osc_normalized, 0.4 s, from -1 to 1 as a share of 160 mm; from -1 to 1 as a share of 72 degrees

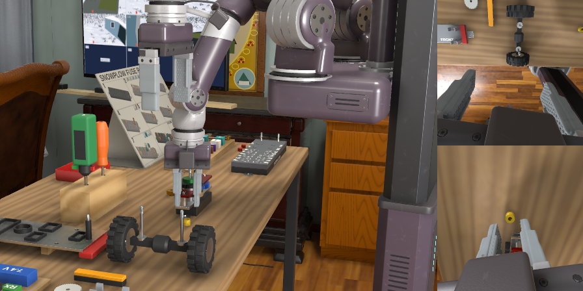R 284 223 56, 0 1 -100, 91 42 0, 30. L 198 460 309, 0 0 -100, 0 -100 0, 94. Base. Camera -306 1345 461, 41 -89 -22, -91 -42 2

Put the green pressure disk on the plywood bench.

[0.064, -0.148, 0.485, -0.002, -0.006, 0.000, 0.09, 0.000, 0.000, 0.000, 0.000, 0.000, 0.000, -1.00, 0.000, 0.000, 0.000]
